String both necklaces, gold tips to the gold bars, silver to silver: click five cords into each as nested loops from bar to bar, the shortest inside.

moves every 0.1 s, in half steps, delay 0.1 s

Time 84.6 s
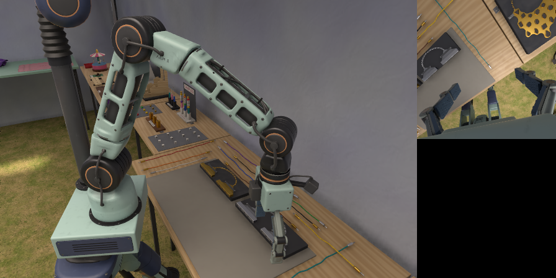C528 R538635380501600500508500400138e467522411

hold
R500496500
R500482500e500482500
R500466500e500464500
R500456500e500456500
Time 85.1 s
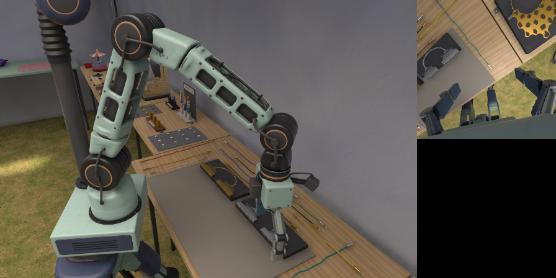C528 R538631380501600500508500400138e467518411

R500448500e496456501
R500450500e496458501
R500460500e500460500
R500462500e502458501
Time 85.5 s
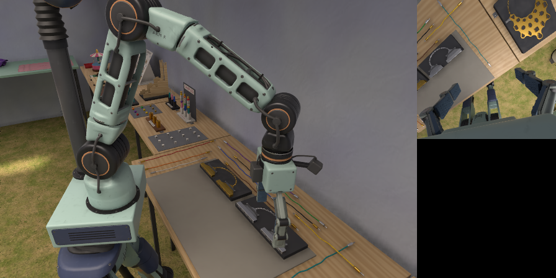C528 R538620380501600500508500400138e467509411

R500458500e500458500
R500464500e503460499
R500476500e507464498
hold
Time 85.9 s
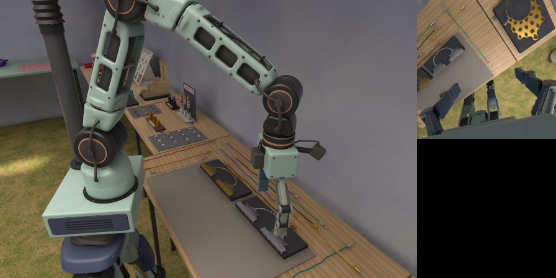C528 R538613380501600500508500400138e467500411

hold
R500500500
hold
hold
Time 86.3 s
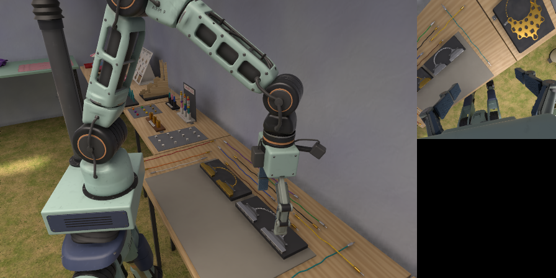C528 R538613380501600500508500400138e468500411

R507508511500492500460
R514520526500482500460
R527538548500468500460
R539552568500454500460
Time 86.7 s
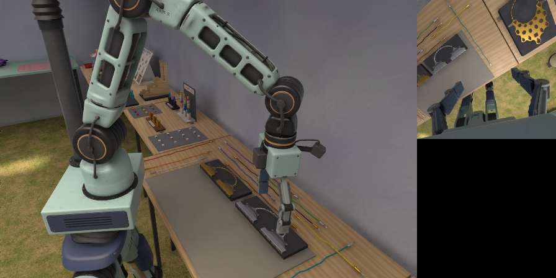C528 R541617386501600500522500402112e471501411

R547564581500444500460
R548566584500442500460
R549568586500440500460
R549568586500440500460
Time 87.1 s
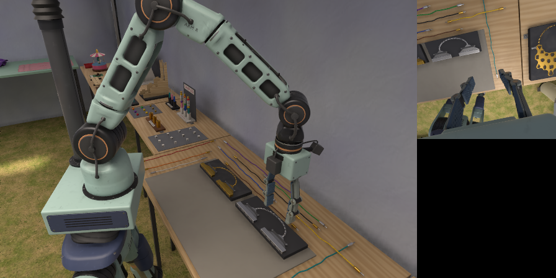C528 R552632404500600500561500421054e484508414

R550570591503438499462
R549566588503440499500
R551568589501440498500
R551568587501440498500
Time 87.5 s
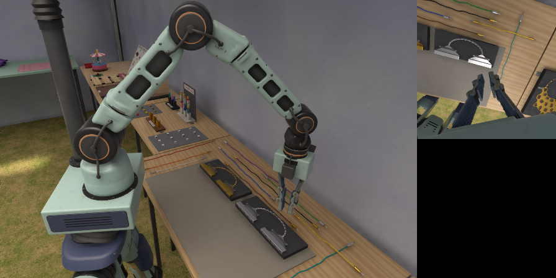C528 R563647423499600500590500457016e498520419

R549568586501440498500
R550568584501440498500
R551568589503440499500
R551568587503440499500
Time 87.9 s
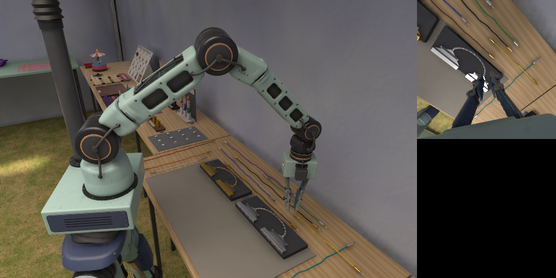C528 R574662443499600500600501502016e510536425

R547564581501444498500
R543560573501448498500
R531542554501462496500
R521526531501476496500
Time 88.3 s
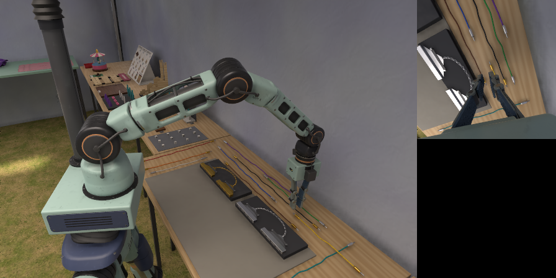C528 R584675459499600500591501541016e518554431

R510510514
hold
R501498498500500500500
hold
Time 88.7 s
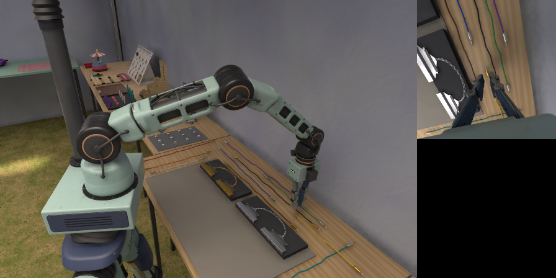C528 R585676460500600500590500543016e518556432

hold
R503510497
R504520495500498500500
R507536492500496500500
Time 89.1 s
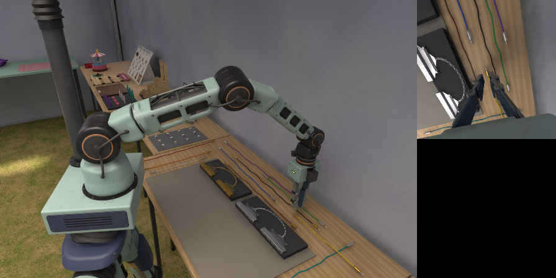C528 R585678459499600500590501544016e519558432

R510542491501496498500
R505542491
R504530495500498500500
R503524499
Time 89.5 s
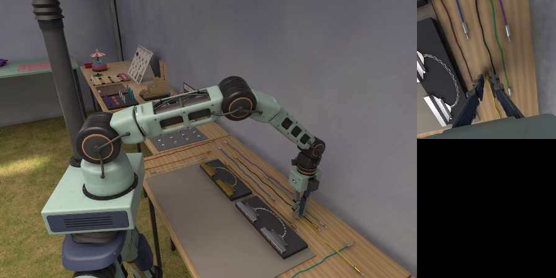C528 R586687458500600500589500546016e521565432

R502518501
R500510500
hold
hold
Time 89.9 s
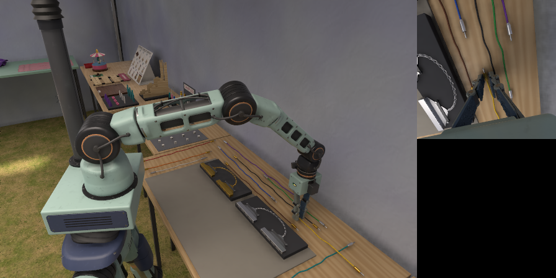C528 R587688458500600500589500546016e521567432

hold
R498506499500500500484
hold
hold
hold
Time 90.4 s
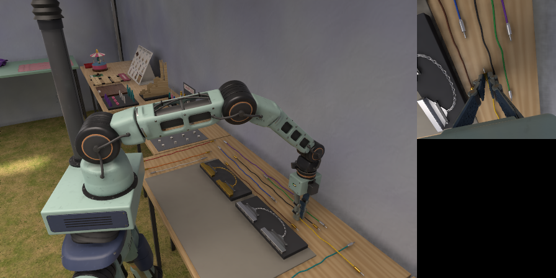C528 R587689458501600500589499546009e521566432

hold
hold
hold
hold
R499490497
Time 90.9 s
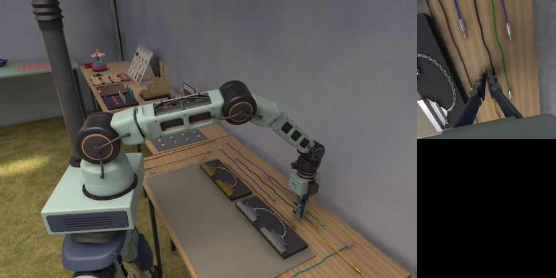C528 R587689458501600500589499546008e521567432

R499472496499502502500
R513442483500514500500
R528422465500528500500
R544416444500544500500
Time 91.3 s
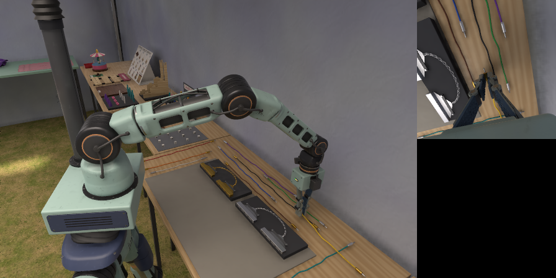C528 R591675452501600500595499532008e520560429

R553422430501556498500
R558424423502560494500
R559422421503560491500
R557420421504560484500
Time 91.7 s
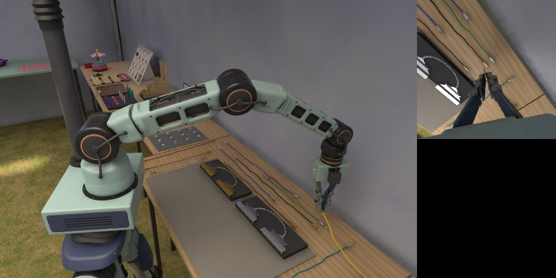C528 R602660437505600501600496492008e519555423

R557420421506562479500
R554420424508560477500
R553418419509560476500
R553418419510560474500
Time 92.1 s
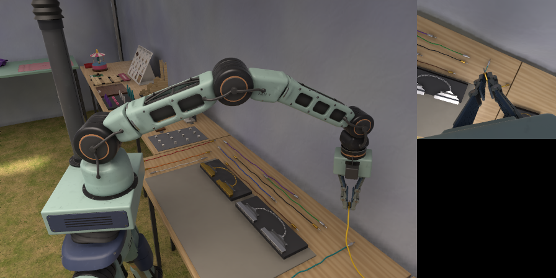C528 R614642420522598501584482448008e515545416

R552418423512560474500
R548424428513554477500
R542434437512546479500
R529452455511534483500
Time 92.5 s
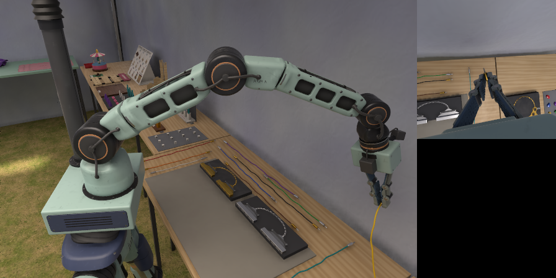C528 R625624403540592497549476416008e512539412

R518470475507520488500
R509486488503510492500
hold
hold
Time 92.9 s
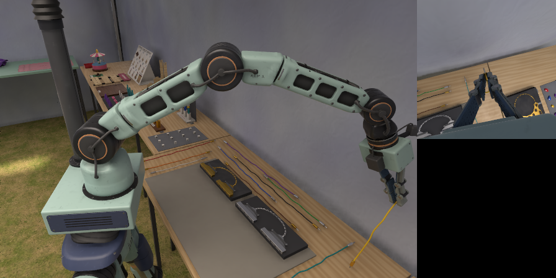C528 R626621400544590497541476412008e511537411

hold
hold
R497490501
R494478504
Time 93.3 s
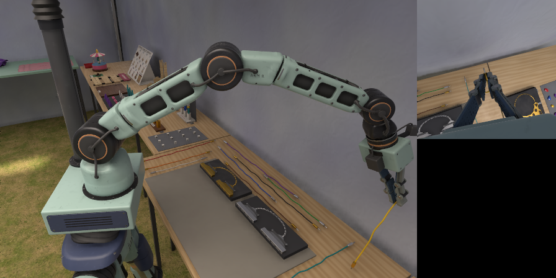C528 R626620400544590497542476412008e510536411

R486462510499500502500
R477454515502500507500
R468450524502500513500
R456458533502498518500
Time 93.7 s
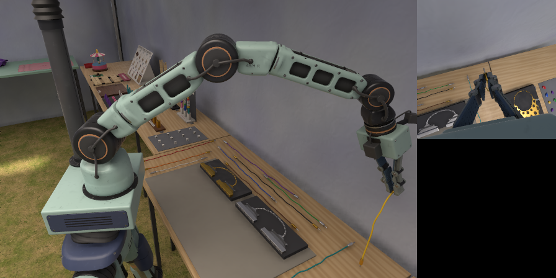C528 R621611404540592497543479412008e507531412

R444474541502498518500
R431490549503500520500
R419498560504500525500
R409502567503500527500
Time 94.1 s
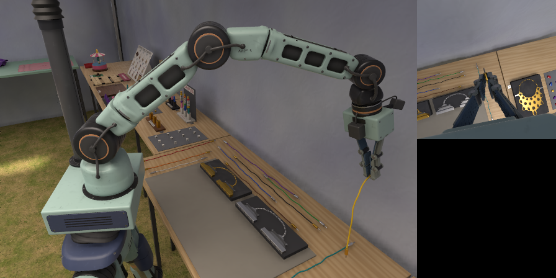C528 R607608414526597500546487412008e502525417

R398504574502500529500
R393504576500500528500e469472538
R391504577499500525500e462468539
R388504580499500521500
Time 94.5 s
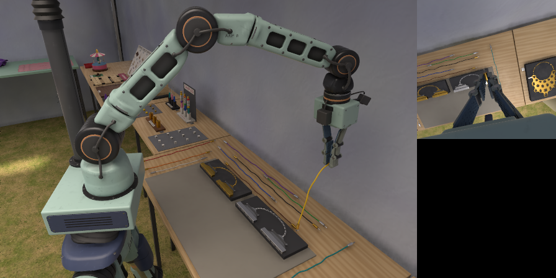C528 R584609431507600500547497412008e494517424

R388502578499500515500
R384502579500500511500
R386500578
R386500578
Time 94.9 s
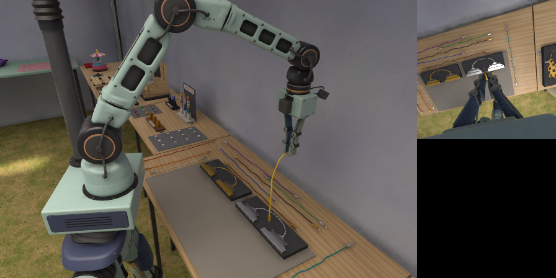C528 R559609448500600500547500412008e480507429

R384500577
R384500577
R387502576
R393508571499500502500
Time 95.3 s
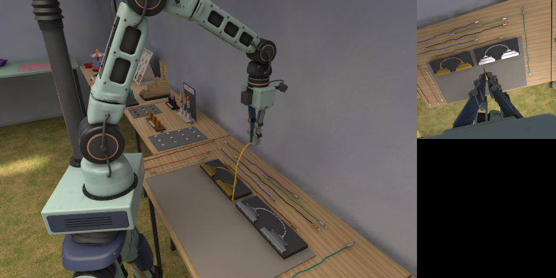C528 R534609465501600500547500412008e464500431

R404522565
R415536558
R429546549
R440550542
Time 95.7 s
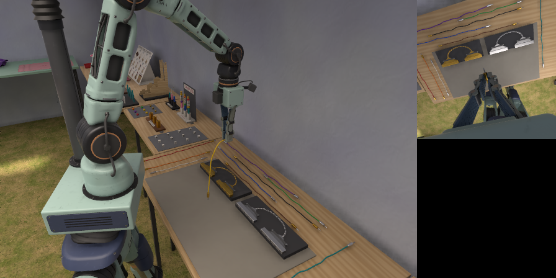C528 R514618480500600500547500412008e458498433

R454542532
R464528523
R471524515
R472528513
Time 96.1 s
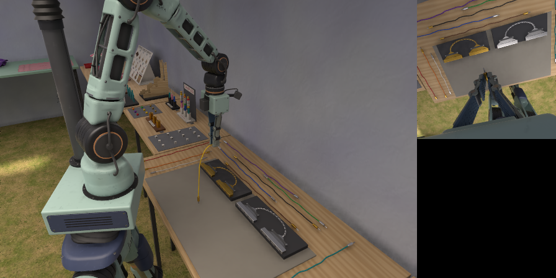C528 R506625484500600500547500412008e458499436

R454546520
R434564529
R425574543
R426580558
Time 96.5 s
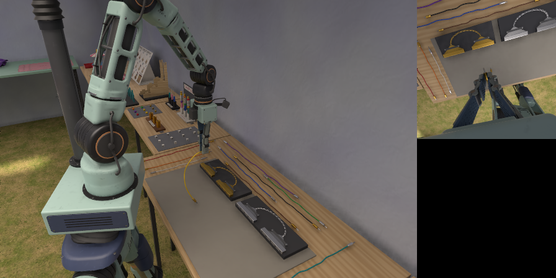C528 R494637491500600500547500412008e460501444

R441580574
R456582584
R482598572
R504612553503500499500
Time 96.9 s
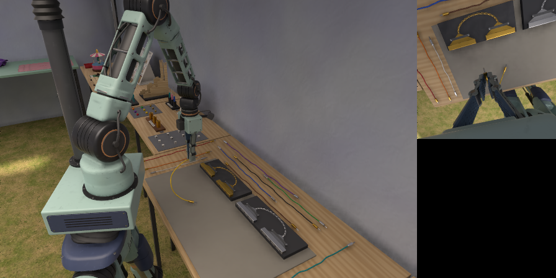C528 R484656507499600499547499412008e465513464

R514610537
R514598531
R511572523
R510544514
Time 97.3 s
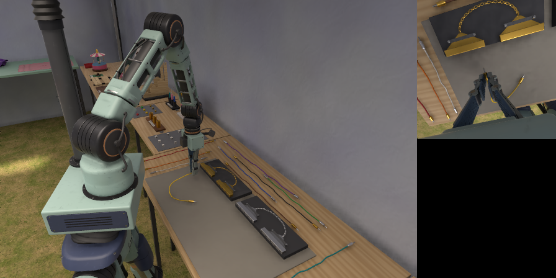C528 R487678514500600500547500412008e472529478

R507518505
hold
hold
R500500500
